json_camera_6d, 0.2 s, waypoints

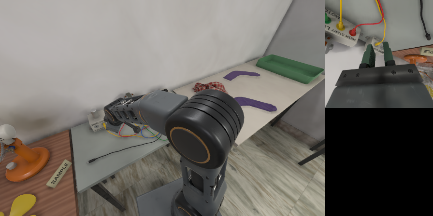R -230 85 610, -36 41 84, -19 85 -50, 24. Base. Camera 589, 0 -73 -68
{"arm": {"position": [-0.230, 0.085, 0.610], "rotation": [0.913, 0.338, 0.229, -0.188, 0.846, -0.499], "gripper": 0.024}, "base": [0.000, 0.000, 0.000]}

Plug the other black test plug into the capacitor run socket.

{"arm": {"position": [-0.290, 0.168, 0.550], "rotation": [0.875, -0.028, 0.484, 0.309, 0.801, -0.513], "gripper": 0.024}, "base": [0.000, 0.000, 0.000]}
